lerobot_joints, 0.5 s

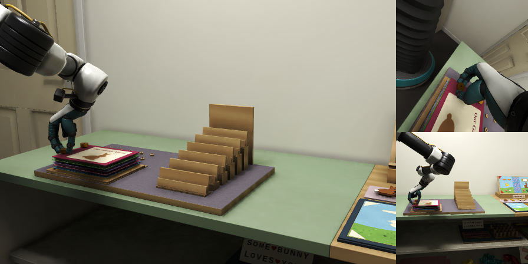R joints -20 58 108 89 -64 -70, 293 -359 79, 0 0 -100, 28 96 0, 16, tips 15 33 124, 23 64 124, 6 64 125, -10 40 62, -21 39 56. Torso joints 432. Base. Camera -793 -989 400, 95 21 -23, 21 -98 -1
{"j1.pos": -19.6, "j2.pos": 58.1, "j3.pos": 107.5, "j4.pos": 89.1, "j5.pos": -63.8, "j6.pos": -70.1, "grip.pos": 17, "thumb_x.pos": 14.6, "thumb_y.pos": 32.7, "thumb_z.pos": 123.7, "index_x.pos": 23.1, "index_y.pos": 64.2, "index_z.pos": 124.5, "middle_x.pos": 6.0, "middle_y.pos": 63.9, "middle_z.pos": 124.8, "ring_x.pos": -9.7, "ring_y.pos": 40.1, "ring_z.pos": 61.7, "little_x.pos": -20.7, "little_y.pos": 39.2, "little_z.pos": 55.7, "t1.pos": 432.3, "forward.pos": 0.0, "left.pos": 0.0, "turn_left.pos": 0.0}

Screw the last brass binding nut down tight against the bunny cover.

{"j1.pos": -39.5, "j2.pos": 63.4, "j3.pos": 118.5, "j4.pos": 56.9, "j5.pos": -30.2, "j6.pos": -12.9, "grip.pos": 1, "thumb_x.pos": 17.4, "thumb_y.pos": 47.4, "thumb_z.pos": 118.6, "index_x.pos": 22.4, "index_y.pos": 57.1, "index_z.pos": 122.7, "middle_x.pos": 6.0, "middle_y.pos": 53.9, "middle_z.pos": 120.8, "ring_x.pos": -9.7, "ring_y.pos": 41.1, "ring_z.pos": 57.4, "little_x.pos": -21.1, "little_y.pos": 40.3, "little_z.pos": 52.4, "t1.pos": 432.3, "forward.pos": -0.1, "left.pos": 0.0, "turn_left.pos": 0.0}
